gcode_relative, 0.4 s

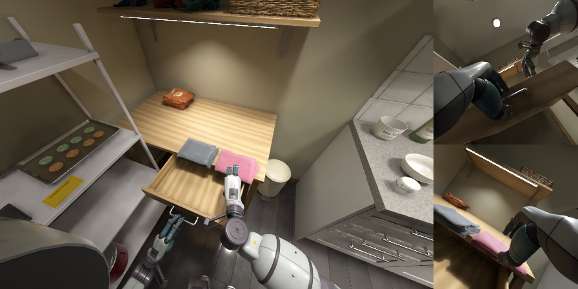R 501 22 887, 74 6 -67, 67 5 74, 50, tips 22 23 153, 30 94 155, 6 94 155. L 296 227 740, 93 -34 -17, -16 7 -98, 39, tips 21 -29 153, 30 -88 155, 6 -88 154. Base. Head 12 48. Camera 151 17 1507, 65 14 -74, 21 -98 0

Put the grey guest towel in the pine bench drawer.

T1 G91 G1 X0.0 Y0.0 Z0.0 A0.0 B0.0 C0.0 S50.2
T2 G91 G1 X-16.5 Y7.0 Z8.5 A0.0 B0.1 C-1.0 S43.1
T2 M100 (thumb) -0.2 2.3 -0.1
T2 M100 (index) 0.0 -1.1 0.0
T2 M100 (middle) 0.0 -1.1 0.0
